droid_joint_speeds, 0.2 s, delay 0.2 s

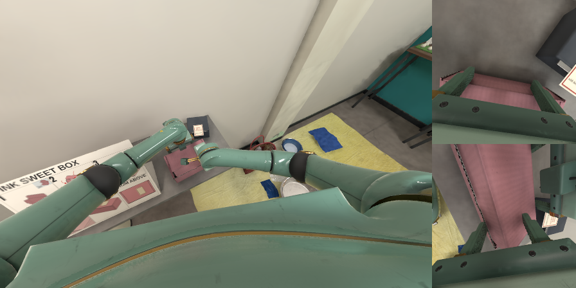R joints 36 15 -78 91 36 -80 -10, 405 17 915, 46 17 -87, 82 30 49, 69. L joints 44 9 -65 58 54 -85 -87, 500 112 879, 23 7 -97, 34 -94 1, 110. Torso joints 505. Base. Head -10 58. Camera 80 7 1530, 53 -10 -84, -17 -98 1

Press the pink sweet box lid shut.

[0.00, -0.02, 0.02, -0.03, 0.12, -0.08, -0.02, 0.37, 0.00, 0.00, 0.00, 0.00, 0.00, 0.00, 0.00, 0.00, 0.000, 0.000, 0.000, 0.00, 0.00, 0.00]
